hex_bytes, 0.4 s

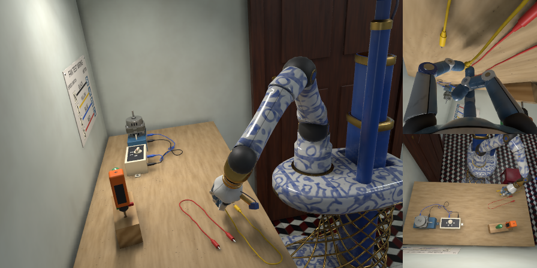R -1 613 855, -27 85 44, -91 -8 -41, 11, tips 0 -20 137, -18 -10 95, -1 0 142. Base. Camera 664, -4 39 92, 100 10 0

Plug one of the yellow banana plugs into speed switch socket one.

79C80B7997E98157EDE86800800800800800800800800800800800800
